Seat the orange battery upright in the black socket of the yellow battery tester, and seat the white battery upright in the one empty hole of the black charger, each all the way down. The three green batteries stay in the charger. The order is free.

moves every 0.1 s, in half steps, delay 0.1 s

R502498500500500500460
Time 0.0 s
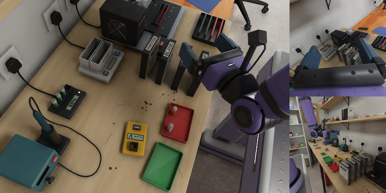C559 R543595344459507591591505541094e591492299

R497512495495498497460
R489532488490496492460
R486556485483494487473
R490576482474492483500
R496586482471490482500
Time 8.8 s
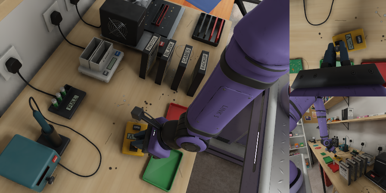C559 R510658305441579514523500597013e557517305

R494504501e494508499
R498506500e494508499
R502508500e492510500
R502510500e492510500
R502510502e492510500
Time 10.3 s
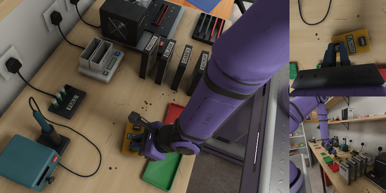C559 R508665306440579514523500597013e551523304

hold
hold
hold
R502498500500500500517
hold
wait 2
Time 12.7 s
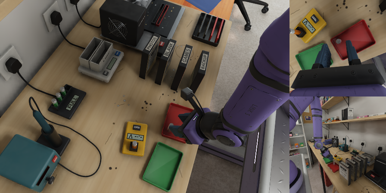C559 R541660320456582536563500577040e559515302

hold
R497520503
R493540508
R494542510
R495532505
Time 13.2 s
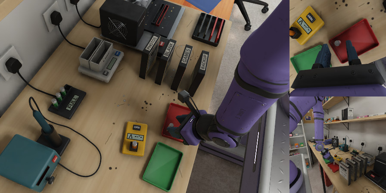C559 R540665321456582536563500577040e555520302

R497522503
R498510502
hold
R502500500
R502498500500500502460
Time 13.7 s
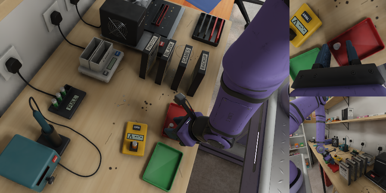C559 R539670322456582536563500577040e550526303

hold
R502498500
hold
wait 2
R500476500
R496450501
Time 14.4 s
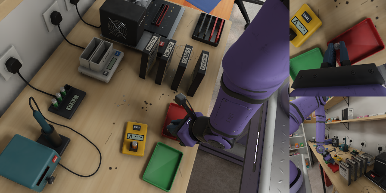C559 R539670322455582536563500577013e550526303

R493426504500490500500e560422514
R483414508500478500500e573412525
R461422517500470500500
R436444528500466500500
R420470536500464500500
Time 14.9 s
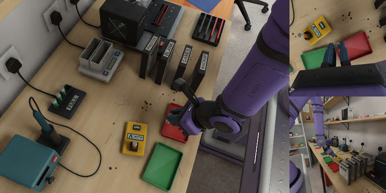C559 R534652324451582530552500585013e564507309

R418490538500464502500
R428498534500468502500
R442498527498474500500
R446498524498478500500e487510570
R446498524500478500500e488514597
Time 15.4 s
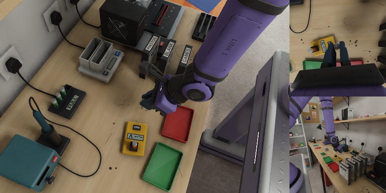C559 R514648333444582514524500597013e563506327

R444498526500476500500e491518619
R442498527498476502500e496524624
R433498531498472502500e499532629
R426496534498468500500e503540628
R420496538498464500500e503548620
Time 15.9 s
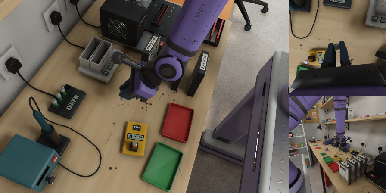C559 R497648341443582501500499600013e561511357

R414496539498464502500e500552604
R414496539498464502500e496556585
R414498539500464502500
R414506539500462500500
R418516538500462500500
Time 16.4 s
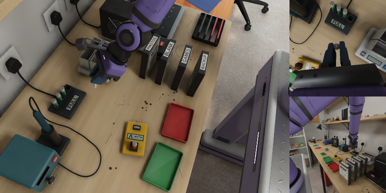C559 R474648352446582481467500594013e561524381

R431528533498468502500e466568524
R448540524498472502500e463566508
R464542514500480500500e467554499
R481532508e476536495
R492516502e486516493
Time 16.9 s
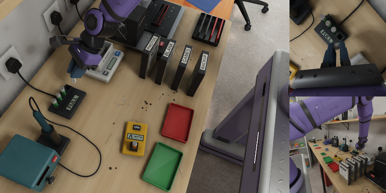C559 R457657360453582466442500581013e552542386

R498504498e495506495
Re498502498
hold
R502498500
R500498498
R497500495e494502489
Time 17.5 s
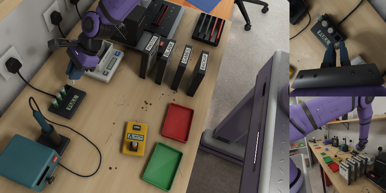C559 R455659361453582466441500581013e551544386

R494500491e491502486
R494500491e491502486
R494500491e490502484
R494500491e490502484
R494500493e491502486
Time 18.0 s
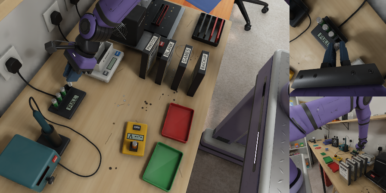C559 R453660359454582466442500581013e548544382

R492500491e491502486
R492500493e491504486
R495504495e491504488
R499506494e492506490
R501508496e494506493
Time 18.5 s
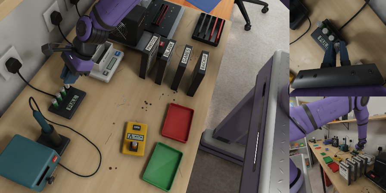C559 R451661357453582466442500581013e546545378

R502508500e495508497
R502508500e496510501
R502508500e497510503
R502508500e497510503
R502508500e497510503
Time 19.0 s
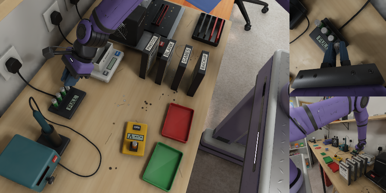C559 R451664357453582466441500581013e545546378

R502508500e497510503
R502508500e497510503
R500508500e497510503
R500508500e497510503
R502508500e497510505
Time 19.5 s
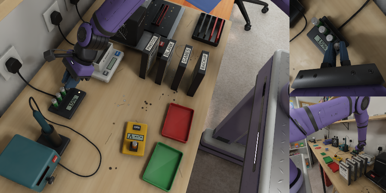C559 R451667357453582466441500581013e544549379

R502498500
hold
hold
hold
hold
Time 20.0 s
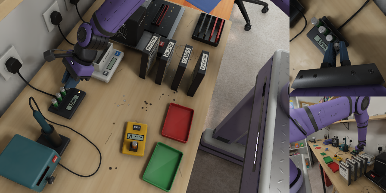C559 R451667357453582466442500581013e544549379

hold
R502498500500500500515
hold
hold
hold
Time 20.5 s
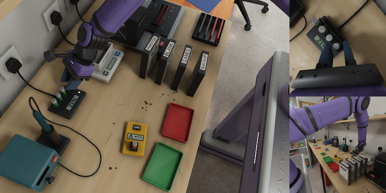C559 R451667357453582466442500581028e544549379

R504492499
R509472504
R517450511
R531426522
R543416530500500500512
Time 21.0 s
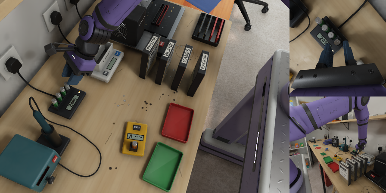C559 R454660359453582466442500581028e547544379

R548420533
R546434531
R534454523
R523472513
R514486507
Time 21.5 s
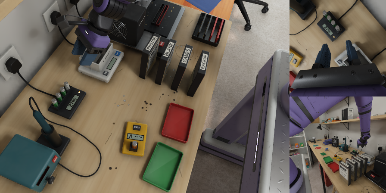C559 R464643367453582466442500581040e559527382

hold
hold
hold
hold
hold
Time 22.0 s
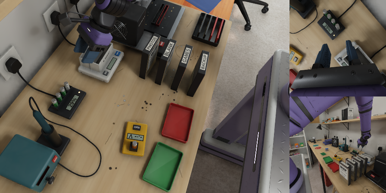C559 R466642367453582466442500581040e560526382

hold
hold
hold
hold
hold
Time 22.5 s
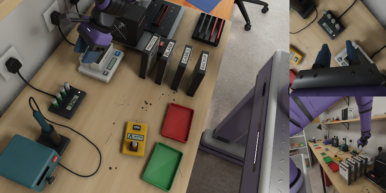C559 R466642367453582466442500581040e560526382

hold
hold
hold
hold
hold
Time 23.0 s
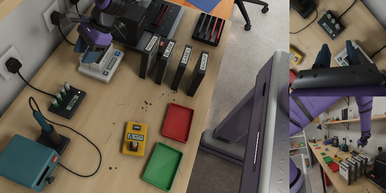C559 R466642367453582466442500581040e560526382

done
